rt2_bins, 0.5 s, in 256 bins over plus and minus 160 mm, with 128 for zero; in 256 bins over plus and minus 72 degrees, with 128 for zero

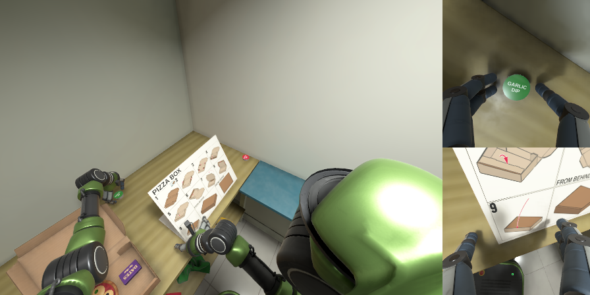R 398 -91 913, 64 -2 -76, 14 -98 15, 126, tips 0 -75 145, 12 74 147, -12 73 147. L 801 158 883, 11 12 -99, 74 -67 0, 64, tips 0 41 146, 12 -40 147, -12 -40 146. Base. Head -33 41. Camera 104 -46 1634, 63 -41 -66, -54 -84 0

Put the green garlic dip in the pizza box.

0 128 128 128 128 128 128 0 128 128 128 128 128 128 128 128 128 128 128 126 128 128 128 147 128 122 128 128 135 128 128 134 129 128 128 128 128 128
